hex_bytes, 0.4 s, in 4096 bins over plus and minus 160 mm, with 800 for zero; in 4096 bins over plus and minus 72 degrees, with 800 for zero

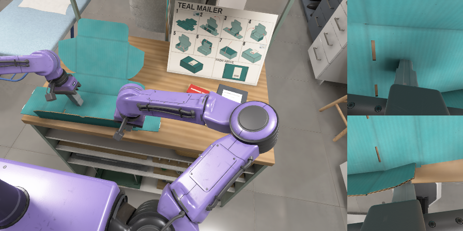R -122 700 419, -16 97 16, 98 17 -11, 0. L -343 734 550, 26 96 -4, 94 -27 -20, 0. Camera 749, 5 83 56, 100 -6 0

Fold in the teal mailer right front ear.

9E364B88280279C805FF27FF7FE800800800800FFE
